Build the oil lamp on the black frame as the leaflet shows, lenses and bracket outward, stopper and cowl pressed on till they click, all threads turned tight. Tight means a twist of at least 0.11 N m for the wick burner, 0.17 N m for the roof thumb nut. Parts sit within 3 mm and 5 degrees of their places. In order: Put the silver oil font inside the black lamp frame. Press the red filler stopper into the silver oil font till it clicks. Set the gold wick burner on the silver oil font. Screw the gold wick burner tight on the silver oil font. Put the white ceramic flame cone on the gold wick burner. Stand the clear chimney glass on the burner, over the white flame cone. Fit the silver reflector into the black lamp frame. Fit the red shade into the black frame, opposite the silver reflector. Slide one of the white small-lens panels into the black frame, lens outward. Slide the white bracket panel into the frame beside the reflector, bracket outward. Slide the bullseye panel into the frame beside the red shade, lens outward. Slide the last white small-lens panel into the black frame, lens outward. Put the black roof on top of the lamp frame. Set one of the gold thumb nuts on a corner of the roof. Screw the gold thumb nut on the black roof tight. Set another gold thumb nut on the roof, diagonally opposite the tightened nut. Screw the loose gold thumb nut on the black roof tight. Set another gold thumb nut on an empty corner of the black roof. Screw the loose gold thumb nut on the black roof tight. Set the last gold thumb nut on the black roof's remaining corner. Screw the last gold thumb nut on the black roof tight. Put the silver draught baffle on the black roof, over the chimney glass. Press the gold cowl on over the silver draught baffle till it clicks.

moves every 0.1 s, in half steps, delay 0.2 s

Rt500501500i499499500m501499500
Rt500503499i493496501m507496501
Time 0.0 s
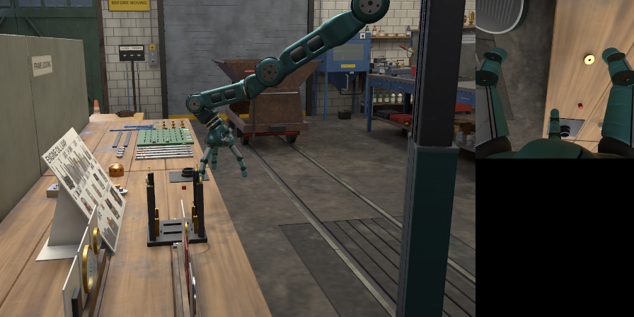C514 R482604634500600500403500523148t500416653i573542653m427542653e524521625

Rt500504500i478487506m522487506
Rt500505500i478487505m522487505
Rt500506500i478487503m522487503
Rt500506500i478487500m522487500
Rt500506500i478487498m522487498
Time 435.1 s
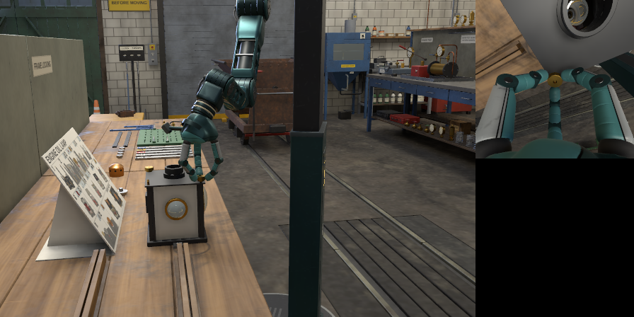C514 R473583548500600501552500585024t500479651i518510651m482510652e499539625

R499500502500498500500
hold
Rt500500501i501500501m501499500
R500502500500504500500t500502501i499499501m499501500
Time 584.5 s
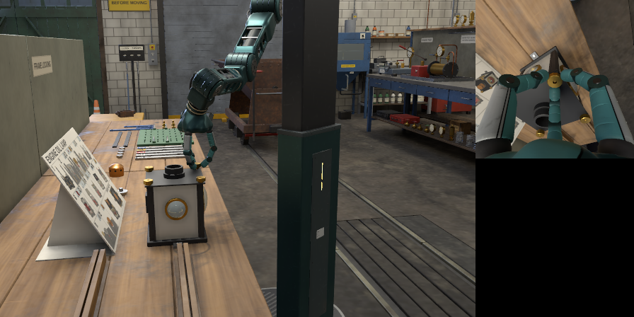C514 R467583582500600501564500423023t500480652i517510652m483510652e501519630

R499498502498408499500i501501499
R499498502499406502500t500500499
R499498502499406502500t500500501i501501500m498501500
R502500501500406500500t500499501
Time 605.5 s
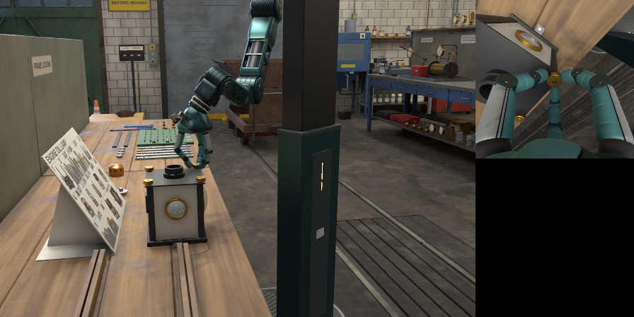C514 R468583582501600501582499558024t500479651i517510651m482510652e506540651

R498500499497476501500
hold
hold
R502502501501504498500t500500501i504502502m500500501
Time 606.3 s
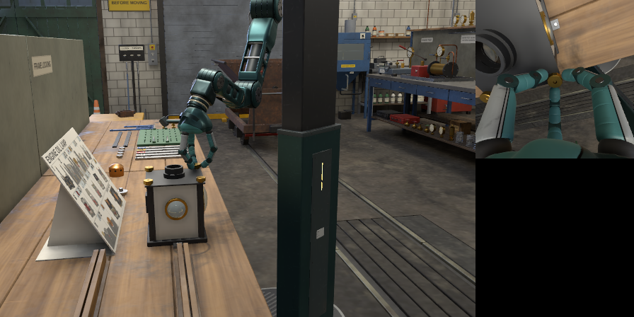C514 R467584582501600500564500577026t500480652i520512652m482510652e505542654

R502500501503596499500t500507496i488493495m510494495
R500500500502612501500i492495496m508495496
R500500500501618503500t500508496i493496496m509495495
R500500500501618503500t500509496i491495496m511494495
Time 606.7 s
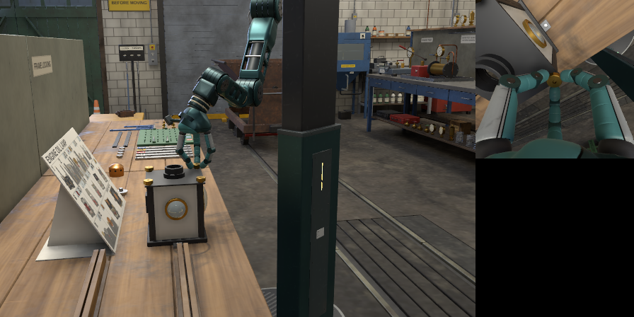C514 R468584582501600501597498523020t500481652i515509651m484509651e506538647

R501498498502616501500t500511495i489494494m512493493
R499498497500618500500t500512494i488492493m514491492
R498498499500610500500t500513493i486491492m515490491
R499498502502568501500t500513494i486491492m515491492
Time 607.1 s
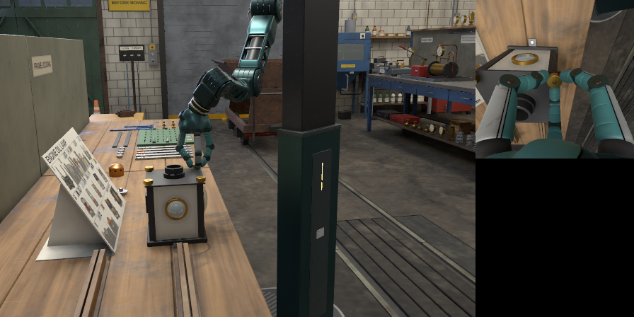C514 R468584582501600500585499448019t500482651i515509651m485509651e503525633

Ri486491492
Ri486491492m515490492
Rt500511495i489492494m512492494
Rt500508496i492494495m509493495
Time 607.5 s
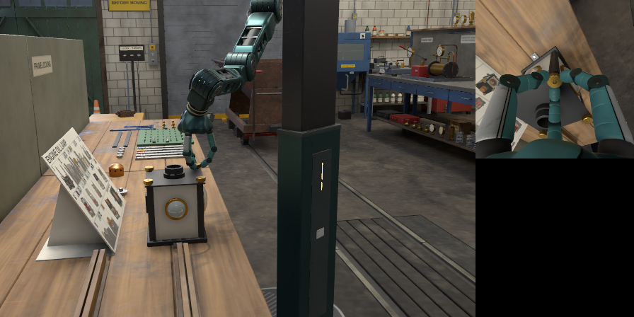C514 R468584582500600501557501418019t500482651i515509651m485509651e500518629

Rt500509496i491493495m510493494
R500498500500498500500t500505498i495496497m505496497
R500498500500494500500t500501500i499500500m501500500
R500498500500490500500t500499500i501500500m499500500
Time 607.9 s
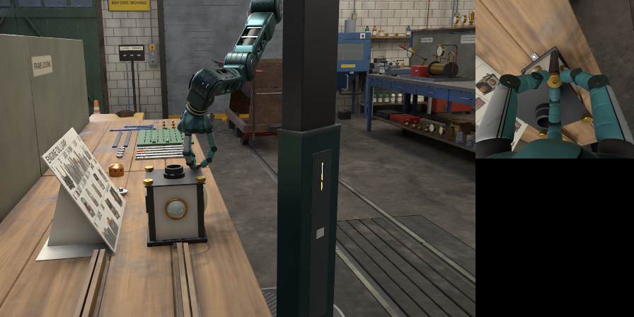C514 R467584582500600501558500418020t500482652i516509651m484509651e500518629

R499498502500486500500t500499500i501501500m499501500
R500500500498460499500t500499499m499501499
R501500498498420499500
R500500500500392500500i500500499m499500500
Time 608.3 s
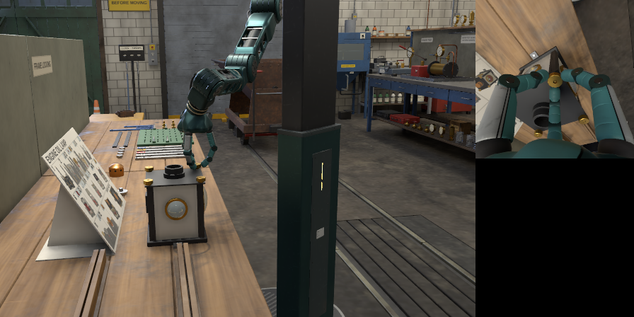C514 R467584582501600500570500429024t500480652i518510651m483510651e502522631

R501500503500384500500
R501500503497382501500
R499500502497384501500
R499502502500384500500
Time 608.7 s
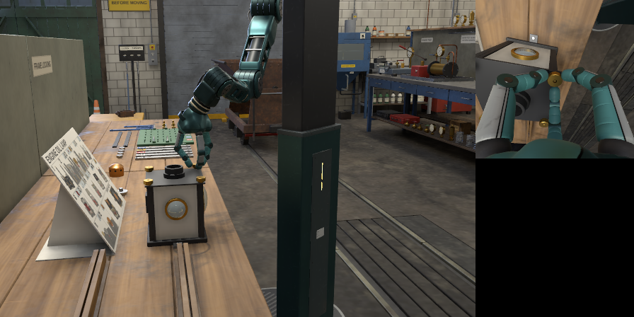C514 R468583582501600500599499517025t500479651i518510650m482510651e506536644

R499502502500384500500
R497500501497410501500t500499501i500500501m499501501
R497498501497456501500t500498501i501501501
hold
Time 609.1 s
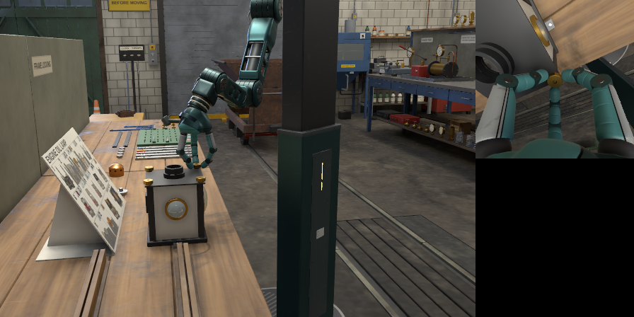C514 R467583582500600500562500578026t500479652i518511651m481511652e505542653

R502502501
R502502501501500498500
Rt500499500i501501501m499501500
hold
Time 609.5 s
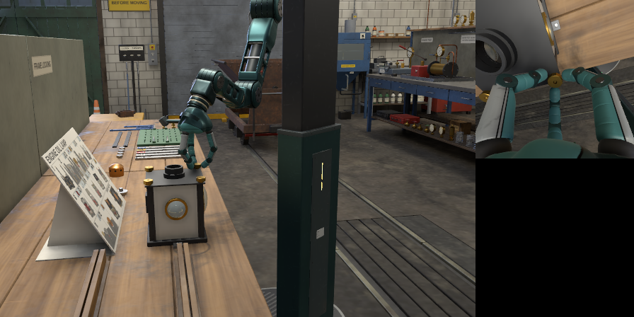C514 R467584582500600500561500580027t500478652i519511651m481511652e505542654

R500500500500502500500t500504500i498499501m504498500
R500500500500506500500i497498500m504498500
R500500500500512500500i496498500
R500500500500516500500t500502499i495497498m504498498
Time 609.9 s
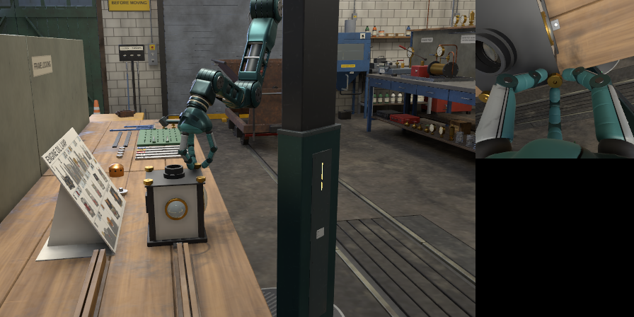C514 R467584582500600500562500578024t500480652i518510652m482510652e505542654

R500500500500540500500t500506497i491495495m510494495
R500500500500580500500t500509495i488493493m513493493
R500500500502606501500t500508496i489494494
R501498498502616501500t500508496i489494494m513493493
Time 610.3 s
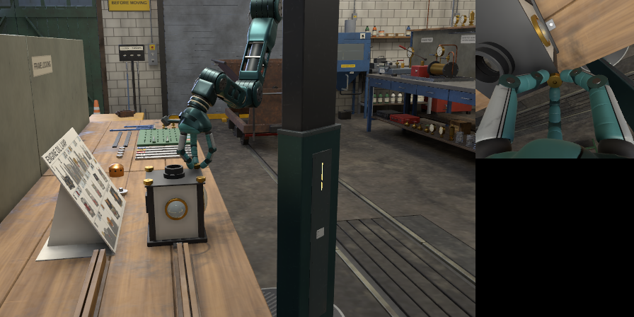C514 R467584582501600500585499553020t500482651i515509651m484510652e506541651

R501498498502618501500t500510495i487493493m514492492
R501498498500618500500t500511495i485492492m515491491
R501498498500616500500t500512494i484491491m516490491
R499498497502616501500
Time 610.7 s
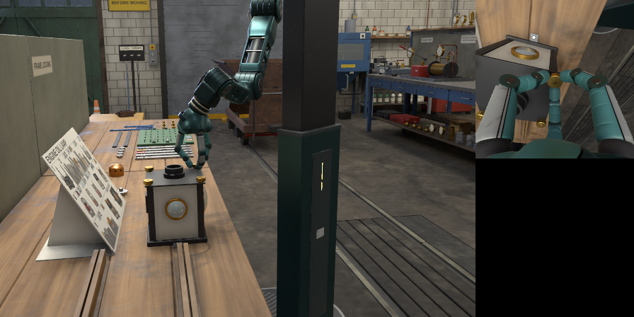C514 R467584582501600500595499467019t500482651i515509651m484509651e505531639

R498498499502592501500
R498496499502544501500
hold
hold
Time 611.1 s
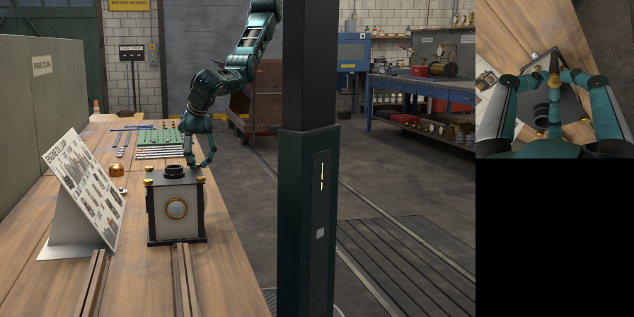C514 R467584582499600501557501418019t500482651i515509651m484509651e500518629

R498498499498496499500t500509496i488493494m512493494
R498498499498492499500t500503499i496497498m504497498
R498498499498486499500t500499500i501500500m499500500
R498498499498476499500t500499500
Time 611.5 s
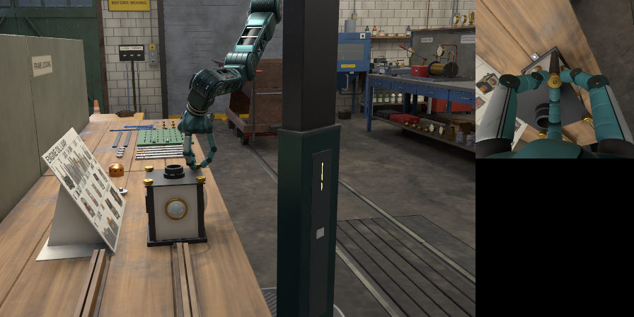C514 R467584582500600501559501419020t500482651i516509651m484509651e500518629

R500498500499440497500t500498500i501500500m498501500
R502500501501402498500i500500499
R501502503500386500500
R501502503497384501500
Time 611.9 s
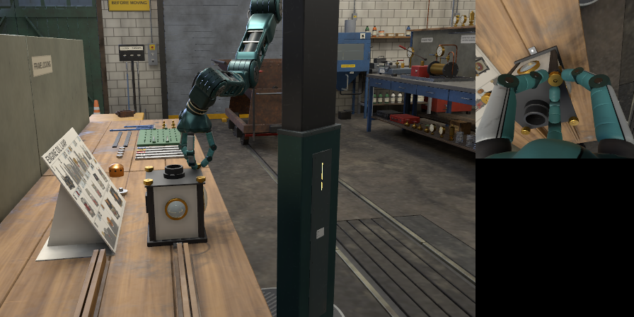C514 R467583582501600500588499452024t500480651i519511652m483510651e504527636

R501500503497384501500
R499500502500382500500
R497502501500382500500
R499502502498390499500t500499500i501501500m499501500
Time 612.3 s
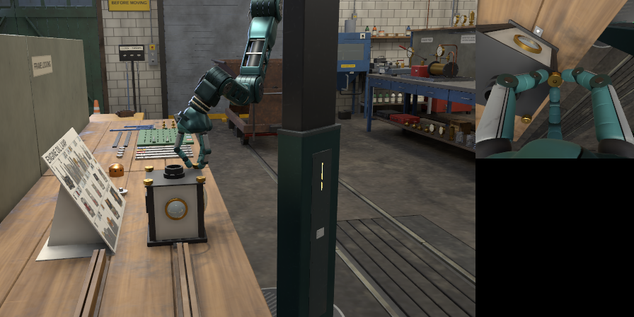C514 R467583582501600501587499549025t500480651i518510651m482510652e506539648

R499500502497434501500
R500498500497476501500
Ri500500501
hold
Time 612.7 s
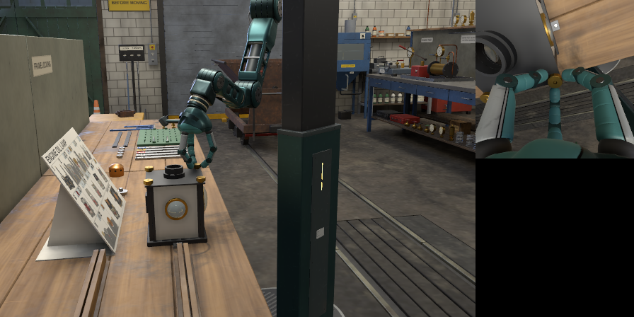C514 R467583582500600500560500580027t500479651i519511651m481511652e505542654

R500502500501502498500t500500501i500500501m501500501
R499502502501506498500t500502501i497498501m503498501
R499500502500508500500t500503501
R500500500500512500500t500501500i498499499m502499499
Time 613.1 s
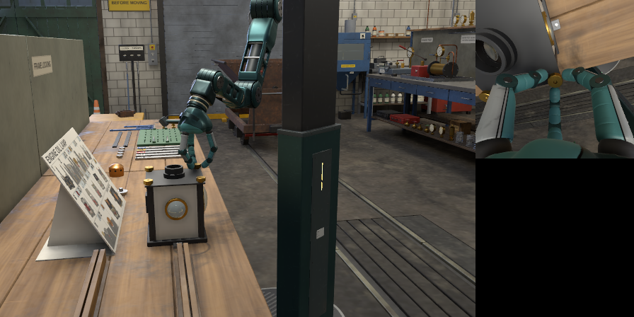C514 R467584582500600500562500579026t500479652i519511652m481511652e505542654

R500500500500524500500t500504498i493496496m508495496
R502500501503560499500t500509495i487493492m514492492
R500500500503596499500t500505497i492495496m509495495
R501500498502614501500t500507497i492495496m510494495
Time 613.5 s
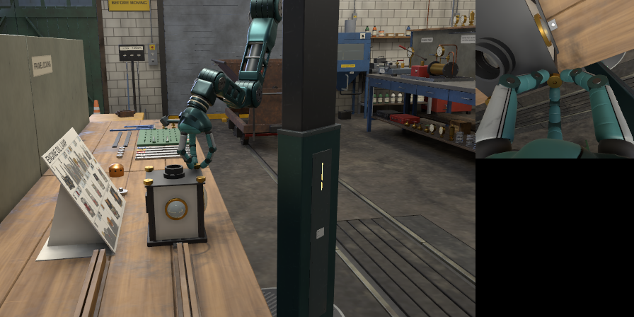C514 R467584582501600500579499561020t500482651i515509651m484510652e506541652

R501498498501616503500t500508497i490494495m512493494
R499498497501618503500t500509496i488493494m514492493
R499498497502618501500t500511495i486492492m515491491
R499498497500616500500t500511494i485491491m516491490
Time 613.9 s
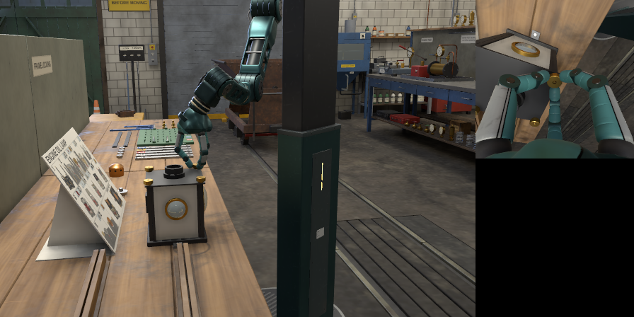C514 R467584582501600500598499478019t500482651i515509651m484509651e506532640

R498498499500610500500m516491491
R498498499502568501500
R498496499503524499500
hold
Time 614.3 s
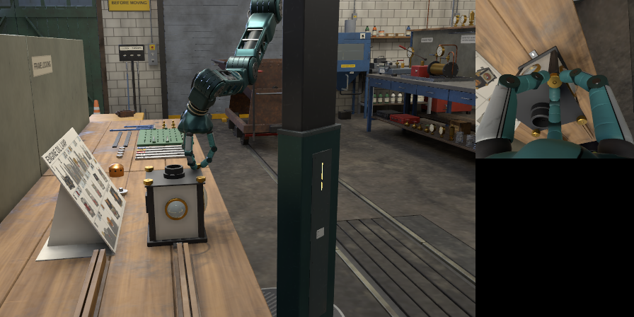C514 R468584582500600500558501419018t500482651i515509651m484509651e500518629

R497498501
Rt500508496i489493494m512493494
R498498499498496499500t500503499i496498498m504498498
R498498499498490499500t500499500i501500500m499500500
R498498499498486499500t500499500
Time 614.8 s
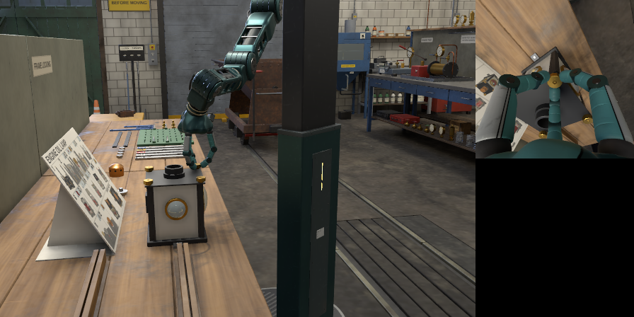C514 R468584582500600501557501418019t500482651i515509651m484509651e500517629

R498500499498476499500t500498500i501500500m499501500
R500500500499440497500
R502502501501402498500
R501502503500386500500i499499499
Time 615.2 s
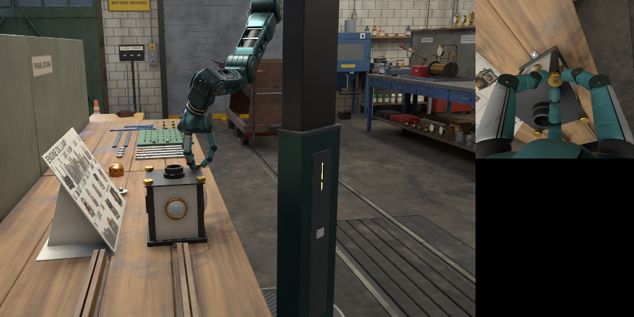C514 R467584582501600500570500428024t500480651i518510652m483510651e502523633

R501500503497384501500t500501500
R501500503497382501500
R499500502500382500500i498499499
R499500502500384500500i499500500
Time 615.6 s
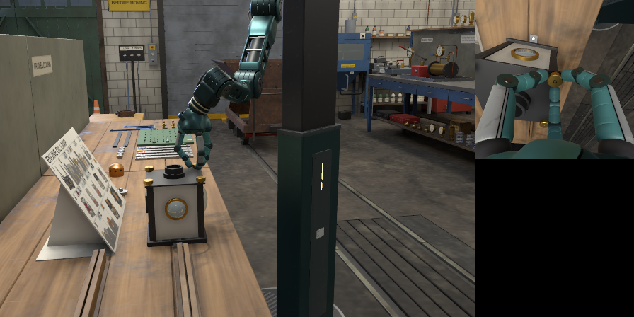C514 R468584582501600500600499506024t500480651i518510651m482510652e507537646

R500500500498392499500
R498500499497432501500
hold
hold
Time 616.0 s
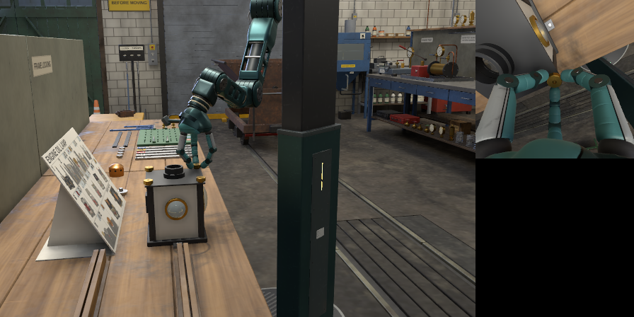C514 R467584582500600500562500579024t500480651i517510651m482511652e505542654

hold
R499502502501504498500t500500501i501500501m499501500
R499502502501508498500t500502500i497498499m504498499
R500500500500512500500t500507497i490494495m511494495
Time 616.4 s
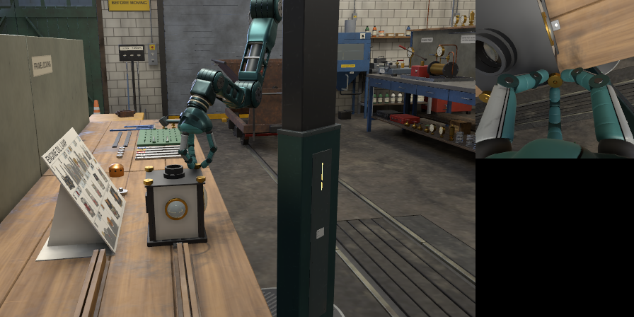C514 R467584582500600500561500579024t500480651i517510651m482511652e505542654

R502500501500524500500t500509496i488493494m513492494
R502500501500560500500t500506497i491495496m510494495
R502500501502596501500t500507497i490494495m512493494
R503498499502614501500t500508497m513493494
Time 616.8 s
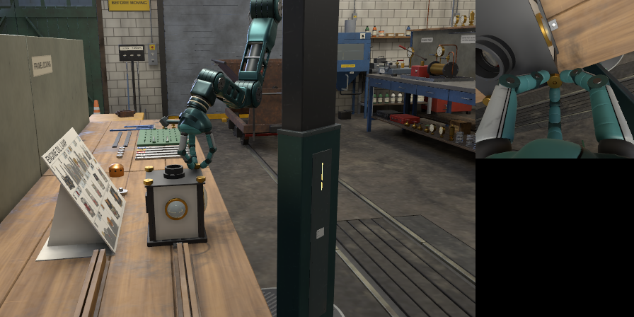C514 R467584582501600500579499561020t500482651i515509651m483510651e506541652

R501498498502618501500t500509496i488493494m515492493
R501500498502618501500t500511494i486492492m516491491
R501498498502616501500i485491492m516490491
R501498498502616501500t500511495i485491491
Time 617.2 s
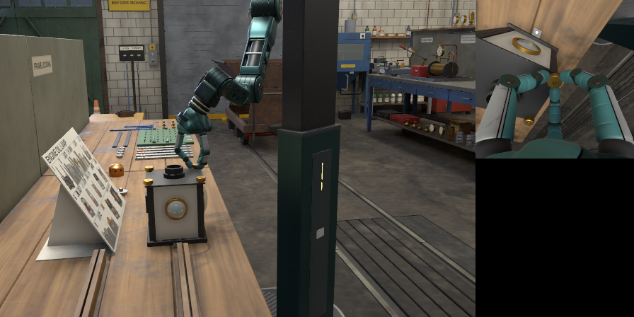C514 R467584582501600500599499489019t500482651i515509651m484509651e506533640

R499498497502610501500
R498498499502568501500
R497496501501524498500
R497496501501504498500
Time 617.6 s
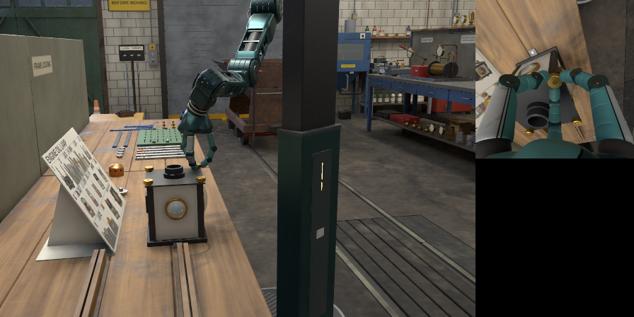C514 R468584582500600500560500420019t500482651i515509651m484509651e500518629

hold
hold
R498498499498496499500t500508496i488493494m512493494
R498498499498492499500t500503499i496497498m504498498
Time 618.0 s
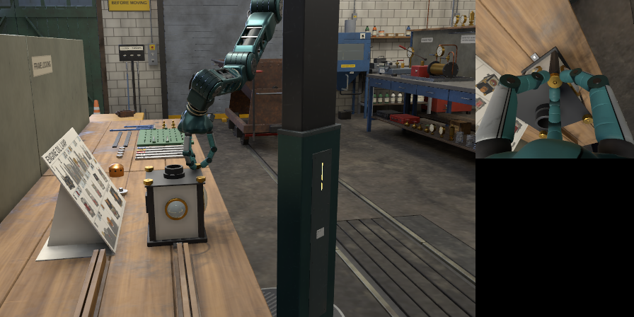C514 R468584582500600501557501418019t500483651i515509651m484509651e500517629

R498498499500486500500t500499500i501500500m499500500
R498498499500474500500t500499500
R499500497499440497500t500498500i501500500m499501500
R501502498499402497500
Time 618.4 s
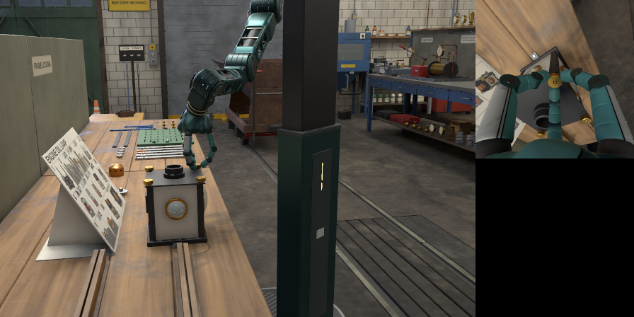C514 R467584582500600500566500425023t500481651i518510652m483510652e501520630

R501500503500386500500
R502500505499382502500i499499499
R501500503497382501500
R499500502498384499500t500499500i500500499
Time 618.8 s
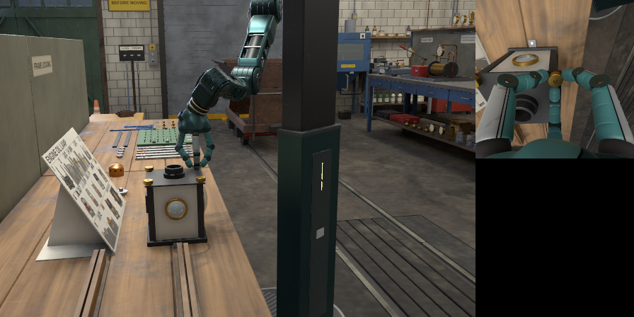C514 R467584582501600501599499484025t500480651i518511652m482510652e506534642

R499500502500384500500i501500500
R500502500498392499500t500499500i501501501m499501500
R498500499497432501500t500498500i502501501
R497500501497476501500t500498501i502501501m498501501
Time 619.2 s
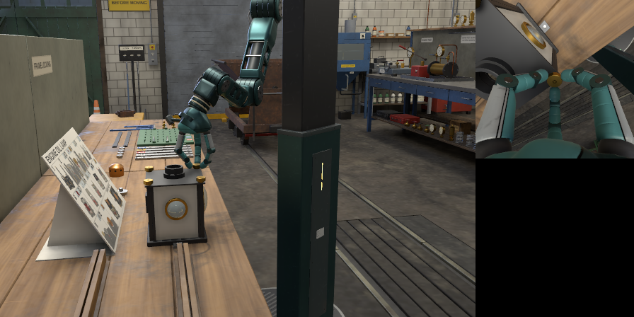C514 R467584582500600501575499566025t500479651i518510651m482511652e506542653

hold
hold
R502500501501504498500t500502500i499499500m502499500
R502500501501508498500t500505500i497498500m504498500
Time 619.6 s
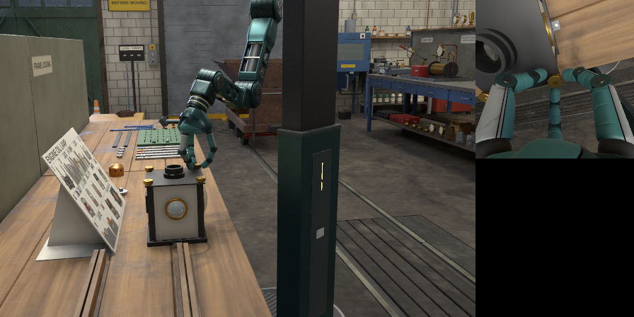C514 R467584582500600500561500580029t500477652i520511652m480512652e505542654

R500500500500514500500
R500500500502524501500t500501500i500500501m501500500
R502500501503560499500t500503498i496497498m506497497
R502502501503596499500t500507496i491495495m511494494
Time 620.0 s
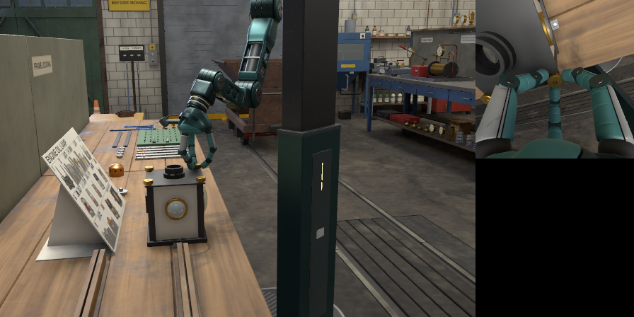C514 R467584582500600500567500574023t500481652i517510652m482510653e506542653

R500500500502614501500t500507497i492495496m509495496
R501500498501618503500t500508496i492495496m510494495
R499498497501618503500t500509496i491494495m511493494
R498498499500618500500t500511495i489493494m513492493
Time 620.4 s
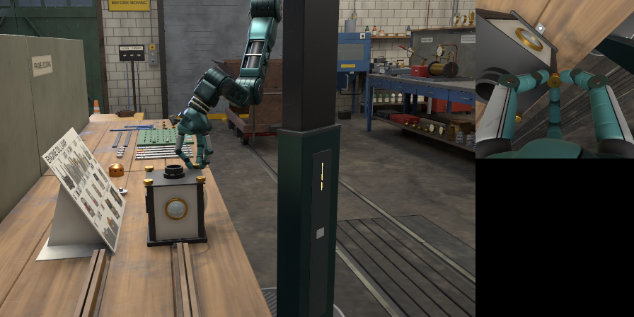C514 R468584582501600501599499512020t500481651i515509651m484509651e506535644

R498498499500616500500t500512495i487492493m514491492
R498498499502608501500t500513494i485491492m516490491
R498498499502568501500
R499496502
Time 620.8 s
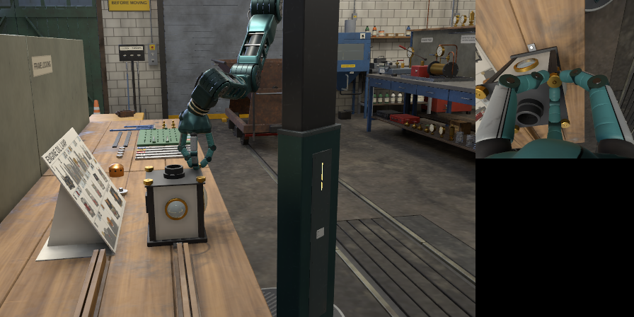C514 R468584582500600500565500424019t500482651i515509651m485509651e501520631

R499496502501504498500m515491492
hold
hold
R500498500498496499500t500510496i489493494m512492494
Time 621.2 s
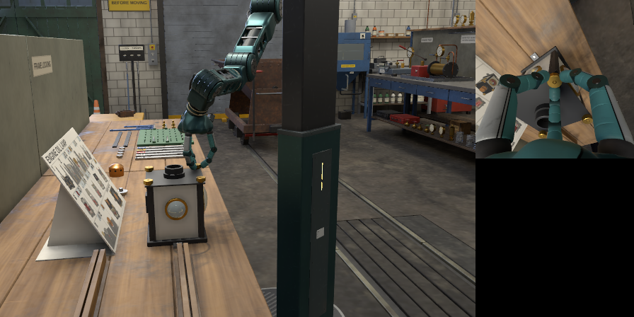C514 R468584582500600501557501418019t500482651i515509651m485509651e500517628

R500498500498492499500t500503499i496497498m504497498
R499498502498486499500t500499500i501500500m499500500
R499498502500476500500i501501500m499501500
R500498500500440500500t500498500i501501500m499501500
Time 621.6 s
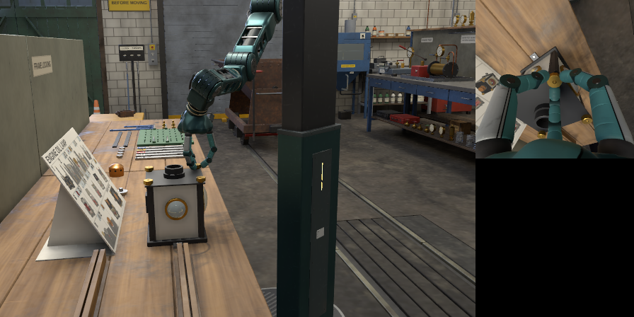C514 R468584582501600501560500420020t500481652i516509651m484509652e500519630

R501500498498402499500
R502502501498386499500t500499499i500500499
R501500503500382500500
R501500503500384500500
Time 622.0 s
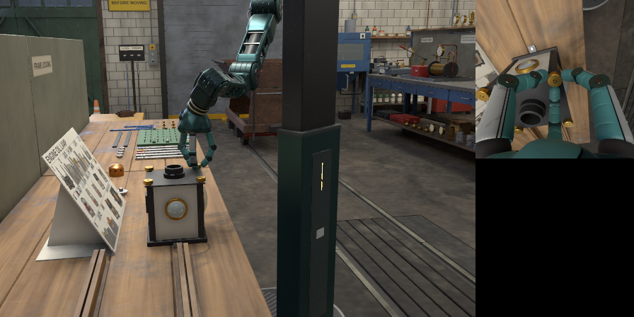C514 R468584582501600500596499473024t500479652i518510652m482510652e505531639

R499500502498382499500
R499502502498384499500t500500501m499501500
R499500502497392501500
R497500501497432501500t500499501i502501501m498501500
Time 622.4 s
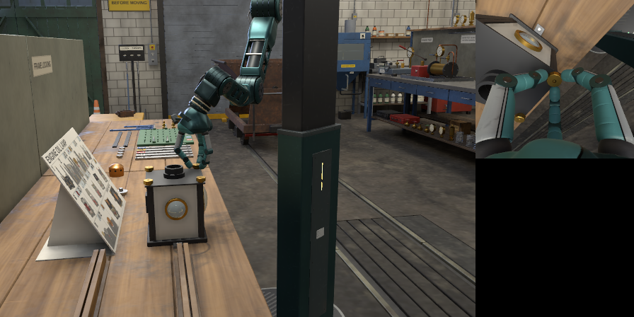C514 R468584582501600501582499558025t500479651i518510651m482510652e506540651

R498500499498476499500
Rt500499500
Rt500499500i501501501
Rt500502501i499500501m501499501
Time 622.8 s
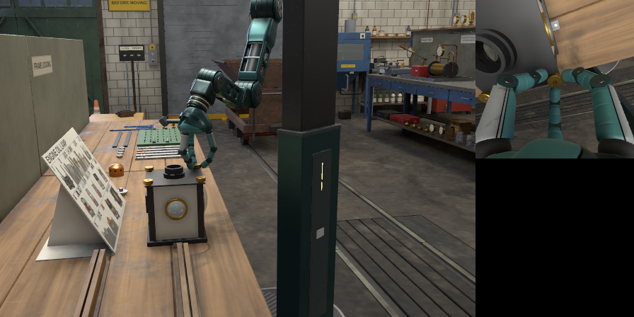C514 R467584582500600500560500580027t500478652i519511652m481511652e505542654

R499500502500504500500t500504501i497498501m503498501
R501500503500508500500t500504500i496498500m504498500
R501500503500514500500t500504498i494497497m506497497
R500500500500524500500t500501500i498499500m502499500
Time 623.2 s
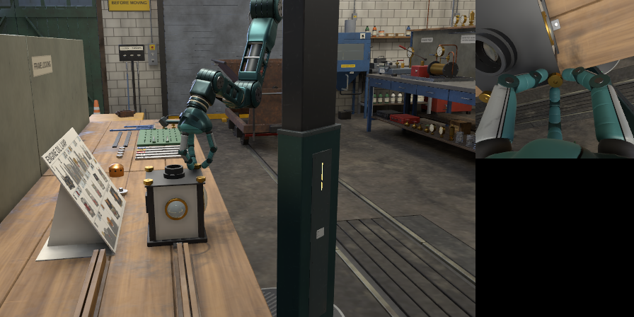C514 R467584582500600500562500578024t500480653i518510653m482511653e505542654

R500500500502560501500t500501500m502499500
R502500501503596499500t500505498i495497498m506496497
R500500500500612500500t500510495i488493493m514492492
R501500498501618503500t500511495i488493493
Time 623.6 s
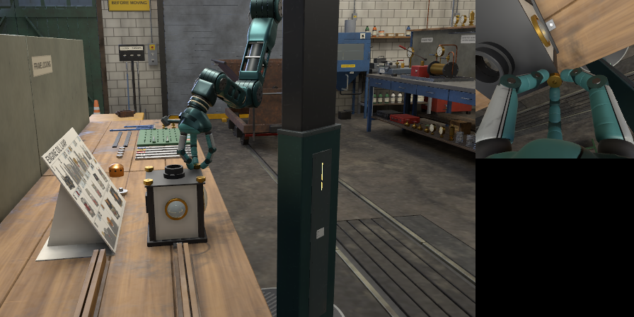C514 R467584582501600501585499553022t500481653i516509653m483510653e506540650

R501500498502618501500t500509496i490494495m511494494
R499498497500616500500t500510495i489493494m513493493
R499498497500616500500t500511495i488493493m514492493
R498498499502610501500i487492493
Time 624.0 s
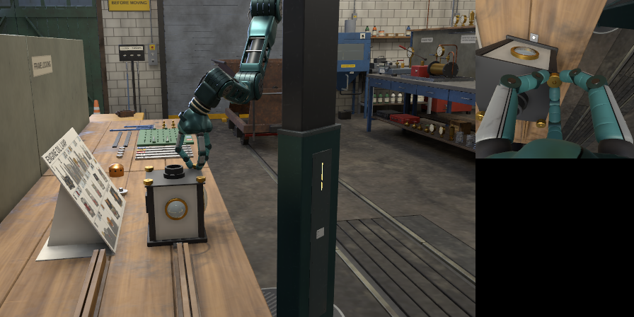C514 R468584582501600500595499467019t500482652i515509652m484509652e505529637

R498496499502568501500t500512494i486492492m515491492
hold
Rm514492492
R499498502499500497500
